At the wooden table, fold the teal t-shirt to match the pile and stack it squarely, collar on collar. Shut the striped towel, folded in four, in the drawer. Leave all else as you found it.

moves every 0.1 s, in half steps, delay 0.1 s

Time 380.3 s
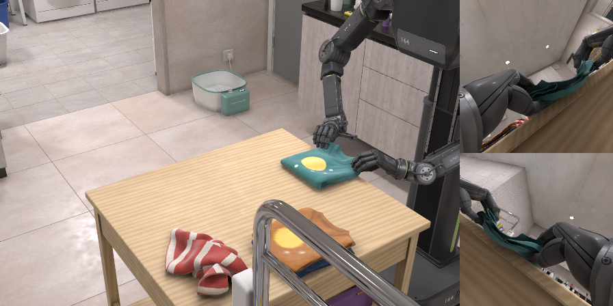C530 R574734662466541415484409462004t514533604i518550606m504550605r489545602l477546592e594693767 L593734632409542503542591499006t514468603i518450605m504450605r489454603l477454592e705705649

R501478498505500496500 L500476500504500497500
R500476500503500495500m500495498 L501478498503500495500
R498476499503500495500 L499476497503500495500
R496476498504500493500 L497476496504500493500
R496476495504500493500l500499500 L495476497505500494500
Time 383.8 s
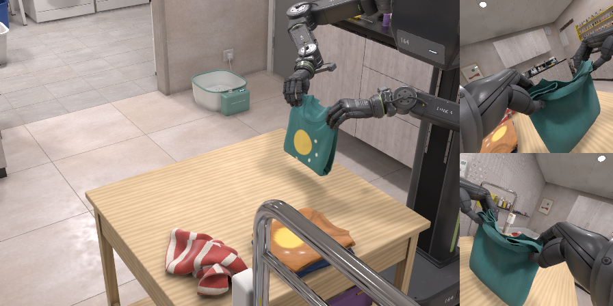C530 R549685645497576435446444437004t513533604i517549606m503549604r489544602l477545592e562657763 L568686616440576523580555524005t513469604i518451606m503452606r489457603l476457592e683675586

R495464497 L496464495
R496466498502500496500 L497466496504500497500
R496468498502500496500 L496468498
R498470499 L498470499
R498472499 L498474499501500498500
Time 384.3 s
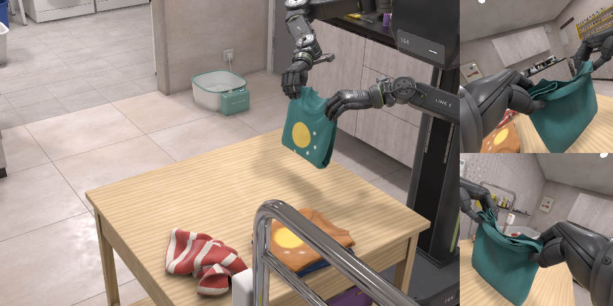C530 R548679645499578437444447436004t513533604i517549606m503549604r489544602l477545592e559650762 L567679615442577525581553525005t513469604i518451606m503452606r489457603l476457592e680671583

R498474499501500498500 L500476500
R500478500 L500478500501500498500
R500482500 L500482500
hold
R502494501
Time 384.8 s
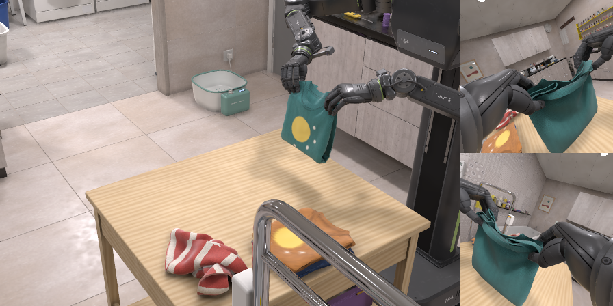C530 R547674644500578438443448436004t513533604i517549606m503549604r489544602l477545592e558647762 L566674615443578525582552526005t513469604i518451606m503452606r489457603l476457592e679668582

hold
hold
L504498502
B503505500
B509513501
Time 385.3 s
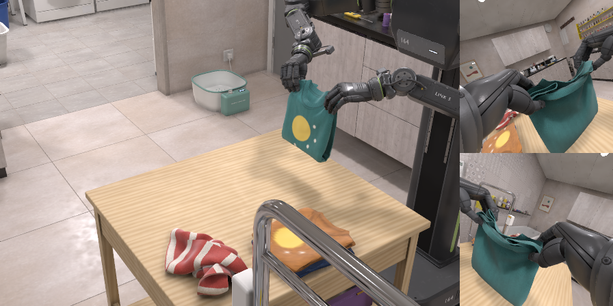C530 R547674644500578437443448436004t513533604i517549606m503549604r489544602l477545592e558646762 L566674615443578525582552526005t513469604i518451606m503452606r489457603l476457592e679668582

B516523503
L501502489 B522532504
B527540505
B531546505
B534550506
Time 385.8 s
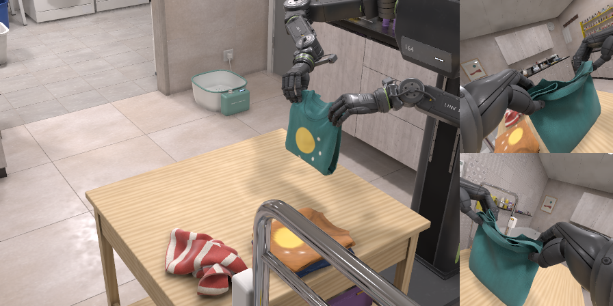C530 R547674622501578438444448435004t513533604i517549606m503549604r489544602l477545592e557646743 L566674593442578524581552527005t513469604i518451606m503452606r489457603l476457592e679668565

B536552506
B536553506
B535551506
B533548506
B529542505
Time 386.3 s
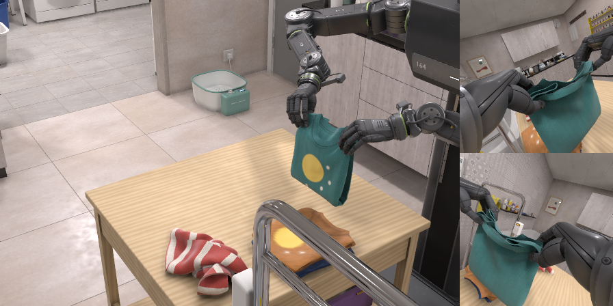C530 R547674585502578438446448434004t513533604i517549606m503549604r489544602l477545592e554646707 L567674556442578523581552529005t513469604i518451606m503452606r489457603l476457592e681668531

B524535504
B518527503
B512517502
B505507501
hold
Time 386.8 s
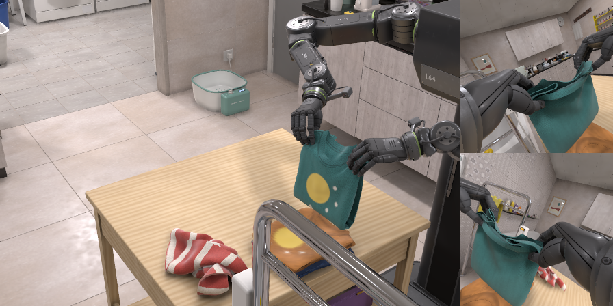C530 R548674565503578438447448433004t513533604i517549606m503549604r489544602l477545592e553646685 L569674536441578523580552530005t513469604i518451606m503452606r489457603l476457592e682668510

hold
hold
hold
hold
hold
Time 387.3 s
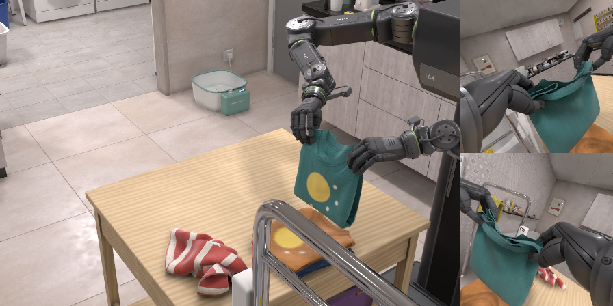C530 R548674566503578438447448433004t513533604i517549606m503549604r489544602l477545592e553646684 L568674537442578522580552530005t513469604i518451606m503452606r489457603l476457592e682668510

hold
hold
hold
hold
hold
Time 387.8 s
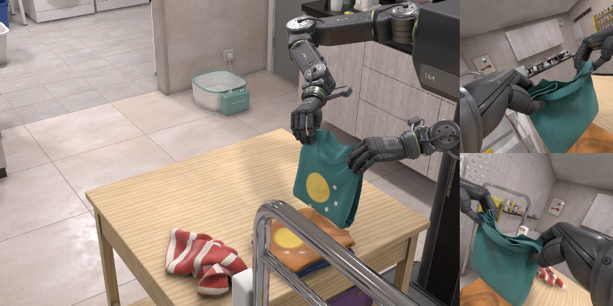C530 R548674566503578438447448433004t513533604i517549606m503549604r489544602l477545592e553646684 L568674537442578522580552530005t513469604i518451606m503452606r489457603l476457592e682668509

hold
hold
hold
hold
hold
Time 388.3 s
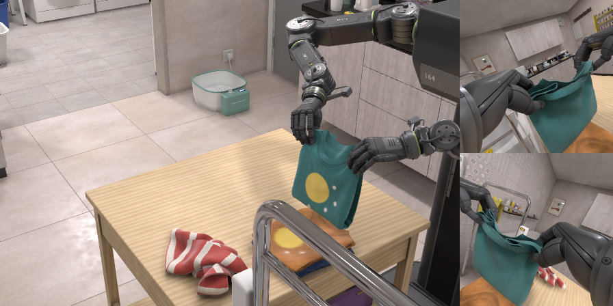C530 R548674566503578438447448433004t513533604i517549606m503549604r489544602l477545592e553646684 L568674537442578522580552530005t513469604i518451606m503452606r489457603l476457592e682668509

hold
hold
hold
hold
hold
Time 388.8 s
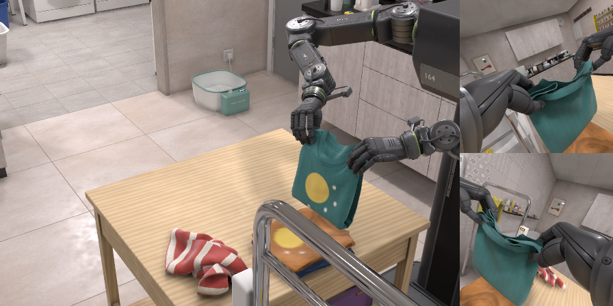C530 R548674566503578438447448433004t513533604i517549606m503549604r489544602l477545592e553646684 L568674537442578522580552530005t513469604i518451606m503452606r489457603l476457592e682668509

hold
hold
hold
hold
hold
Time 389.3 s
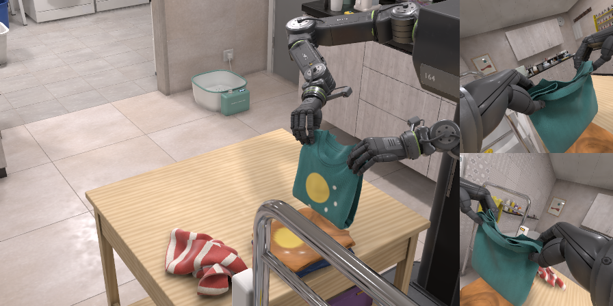C530 R548674566503578438447448433004t513533604i517549606m503549604r489544602l477545592e553646684 L568674537442578522580552530005t513469604i518451606m503452606r489457603l476457592e682668509

hold
hold
hold
hold
hold
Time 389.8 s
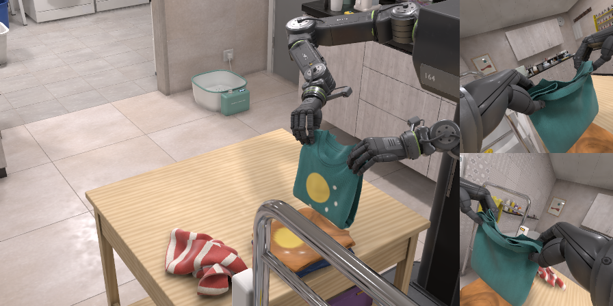C530 R548674566503578438447448433004t513533604i517549606m503549604r489544602l477545592e553646684 L568674537442578522580552530005t513469604i518451606m503452606r489457603l476457592e682668509

hold
hold
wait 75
R496498498 L496498498
R492498494 L492498494
R485498490 L485498490
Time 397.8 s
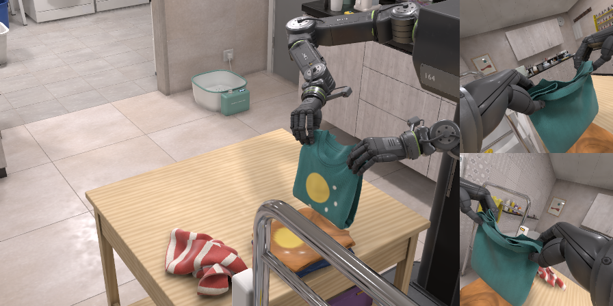C530 R547674565503578438447448433004t513533604i517549606m503549604r489544602l477545592e553646684 L568674537442578522580552530005t513469604i518451606m503452606r489457603l476457592e682668510

R480500487 L480500487
R474500484 L476500485
R473500483 L474500482
R470500480 L470500480
R466500478 L466500478
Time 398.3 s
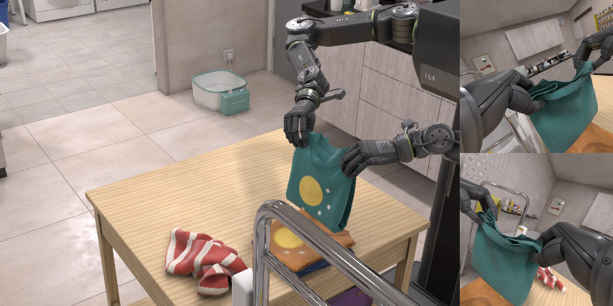C530 R543674562503578438447448433004t513533604i517549606m503549604r489544602l477545592e552646681 L563674534442578523580552529005t513469604i518451606m503452606r489457603l476457592e679668509

R463500476 L464502474
R462502473 L460502472
R460502472 L459502471
R459502471 L459502470t500488496i499509497m500504498
R457504471 L459504471t501485495i499510496m500505498
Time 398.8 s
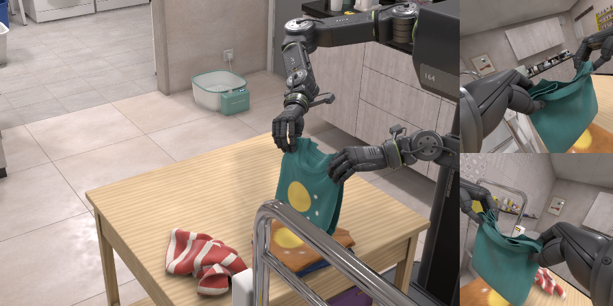C530 R535674557503578438447448433004t513533604i517549606m503549604r489544602l477545592e551645675 L555675528442578523580552529005t513469604i518451606m503452606r489457603l476457592e673666510

R457506471 L458504469t501483494i499511496
R455508470 L456508468t501481492i500512495m500506497
R455512470 L456512468t502479491i500514495m501507497r500502500
R455516470 L456514468t502477490i500515494
R459518471 L458518469
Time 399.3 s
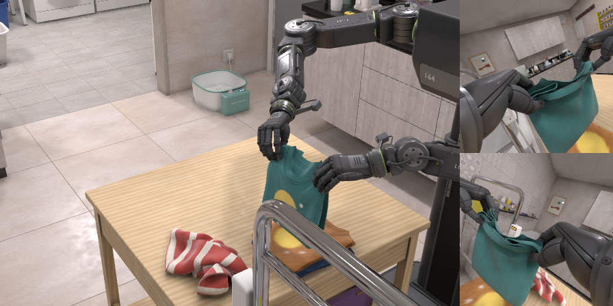C530 R525677550503578438447449433004t513533604i517549606m503549604r489544602l477545592e550643667 L546677522442578523581552529004t514468604i518452606m504453606r489457603l476457592e666664510

R460520472 L461520471t502476489m500508496
R464520474 L464522474i497515494l501501500
R469522477 L469522477
R474524480 L474524480
R479526484 L477524483
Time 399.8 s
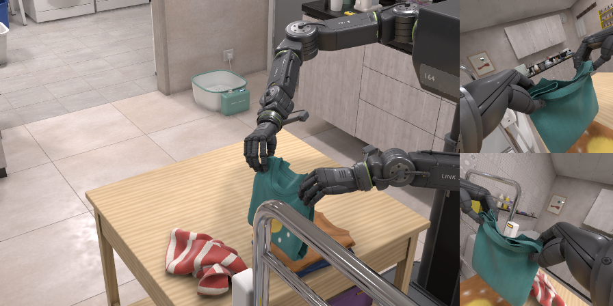C530 R518681544503578438447448433004t513533604i517549606m503549604r489544602l477545592e550642658 L538681516442578523580552529004t514468604i519452606m503453606r489457603l477458592e658662512

R482526486 L481526485
R483526489 L484526487t501479491i498514494m500507497r501502499
R487524491 L487524491t501481492i498513495e478482504
R490522493 L492522494t500488496i498509497m500505498e480486503
R494520495 L494518495t500489496e482490504
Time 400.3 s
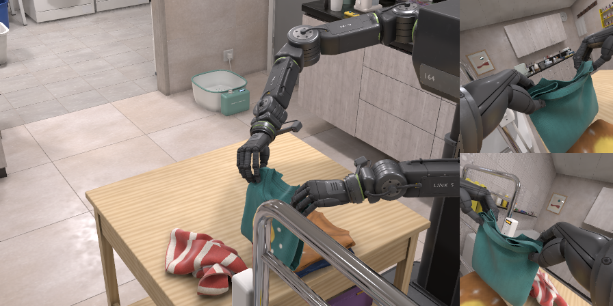C530 R514687542503578438447448433004t513533604i517549606m503549604r489544602l477545592e551643652 L534687513442578523580552529004t514468604i519452606m503453606r490458603l477458592e653660513

R500516500 L500516500r500502499e490500506
R504514505499500502500 L505512503497500501500t500488496e495506504
R510514507 L511512510
R513516509498500504500 L514514512498500504500
R517518511495500504500 L518518514497500505500
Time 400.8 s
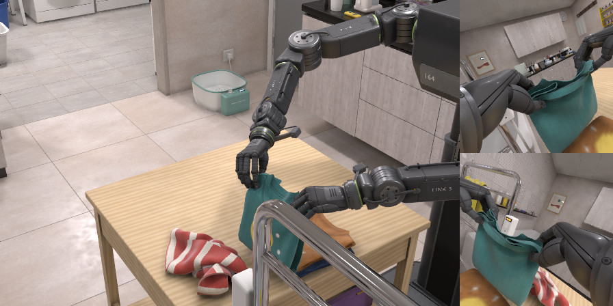C530 R513690541502578437447448433004t513533604i517549606m503549604r489544602l477545592e552646650 L534690513441578522580552529005t514469605i518452606m503453606r489458603l477458592e653660513

R520520513495500504500 L519520515497500505500
R523522517495500504500 L522522518497500505500
R525522517496500507500 L526522520495500506500
R527522521496500507500 L527522521495500506500
R527522521494500508500 L529522522494500508500
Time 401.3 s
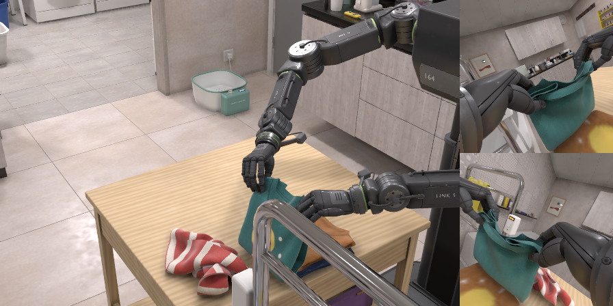C530 R517695544500576435449444434004t513533604i517549606m503549604r489544602l477545592e554655655 L538694515439576520578556527005t514469605i518452606m503453606r489458603l477458592e657667515

R529522522494500508500 L531522523495500509500
R531524523494500508500 L531522523495500509500
R531524523494500508500 L532524521495500509500
R529524522494500508500 L529524522494500508500
R527524521494500508500 L529524522494500508500
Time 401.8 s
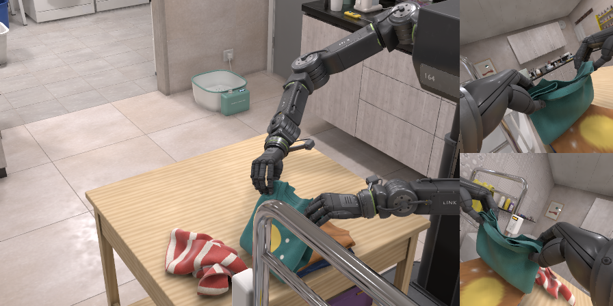C530 R523699548496574432452439437004t513533604i517549606m503549604r489544602l477545592e558667662 L543699519434573517575561525005t514469605i518452606m503453606r489458603l477458592e663676519

R527522521495500506500 L527524521495500506500
R526522518495500506500 L526522518496500507500
R525520517495500506500 L525520517496500507500
R521518516 L521516516
R519516515497500505500 L519516515497500505500
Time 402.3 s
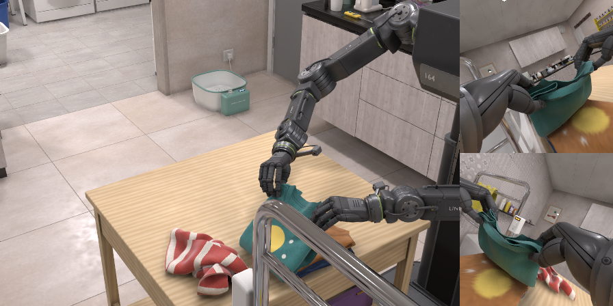C530 R527704551492571430455435439004t513533604i517549606m503549604r489544602l477545592e564677666 L548704523431571515572565523004t514469605i518452606m503453606r489458603l477458592e669683523

R517512511497500505500 L516512513497500505500
R513510509 L512510511
R510506507i500485494 L510506507
hold
hold
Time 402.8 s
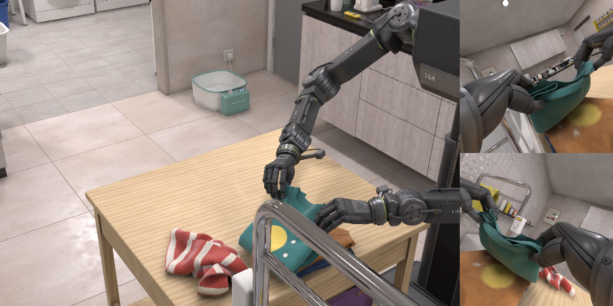C530 R530706553491570429457433440004t514533604i519549606m503549604r489544602l477545592e568681668 L550706525429569514570568522004t514469605i518452606m503453606r489458603l477458592e672687526

hold
hold
Rm500495498
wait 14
R505498503 L504498505
R509496505499500502500 L508496506
R513496509 L513496509497500501500
R514496512 L517494511
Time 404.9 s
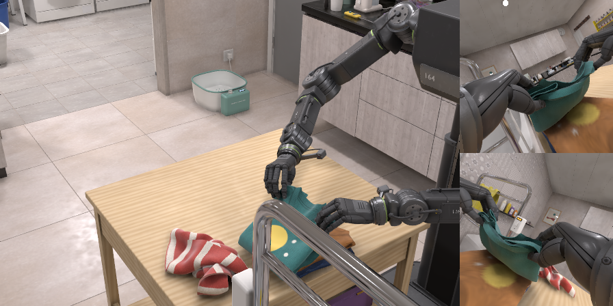C530 R530706554491570429457433440004t514533604i520549606m503549605r489544602l477545592e568682669 L551706525429569514570567522004t514469605i518452606m503453606r489458603l477458592e672687526

R518494514497500501500 L519494512498500504500
R519496515496500503500 L519496515
R521498516 L521496516498500504500
R523496517498500504500 L523498517498500504500
R525500517498500504500 L525498517497500505500
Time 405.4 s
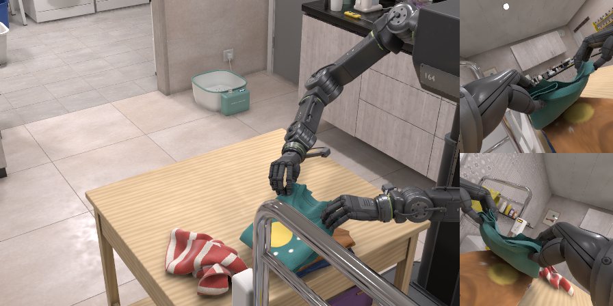C530 R534706556489568428458431441004t514533604i520549606m503549605r489544602l477545592e571684672 L554706527428568513569569521004t514469605i518452606m503453606r489458603l477458592e676689528

R525502517497500505500 L525502517497500505500
R527506517495500506500 L526506520495500504500
R527512517495500506500 L526512518495500506500
R526518518495500506500 L526518518495500506500
R526522518494500508500 L526522518495500509500
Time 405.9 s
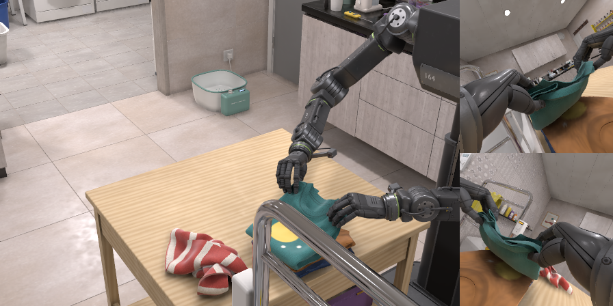C530 R538707559487566426460428443004t514533604i520549606m503549605r489544602l477545592e576688675 L559707531426566511567572519004t514469605i518452606m503453606r489458603l477458592e681693532

R525524517494500508500 L525524517495500509500
R523526517494500508500 L523526517494500508500
R521526516495500509500 L521526516494500508500
R519528515495500509500 L519526515494500508500
R518528514495500509500 L518528514494500508500
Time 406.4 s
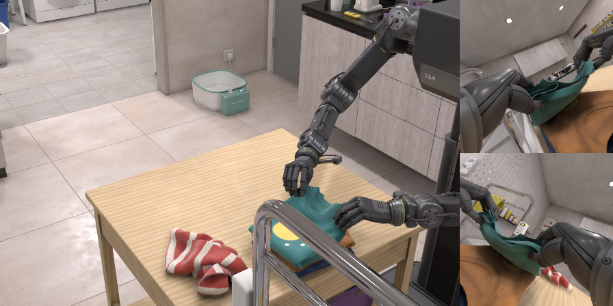C530 R543712563483562424464424446004t515533604i520549606m503549605r489544602l477545592e584694677 L563712534422562509563576516004t514469605i518452606m503453606r489458603l477458592e685696536

R517528511494500508500 L516528513495500509500
R515526510494500508500 L515528510495500509500
R513526509495500506500 L513526509496500507500
R511524508496500507500 L511524508495500506500
R511524508497500505500 L510522507
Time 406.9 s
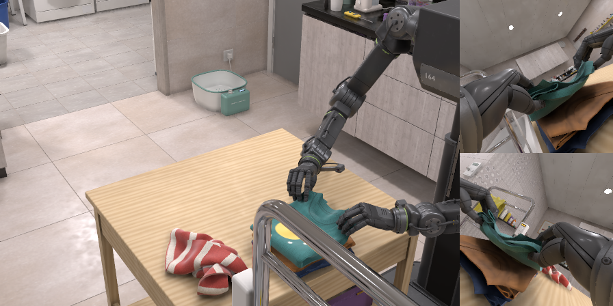C530 R545717564480559421468420449004t515533604i520549606m503549605r489544602l477545592e591698677 L566717536419558507559580514004t514469605i518451606m503453606r489458603l477458592e688698540

R510522507497500505500 L508520506495500504500
R509520505495500504500 L508518506497500505500
R507516504495500504500e523512487 L506516505497500505500
R504512505 L505514503
hold
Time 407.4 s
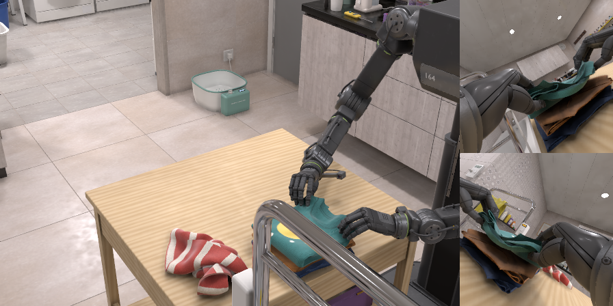C530 R546721565478556420471418451004t515533604i520549606m503549605r489544602l477545592e596700676 L567721537417556505556582512004t514469605i518451606m503453606r489458603l477458592e688700542

L504504502
hold
R502500501
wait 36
L501500503
R502500505
R502502505 L502502505
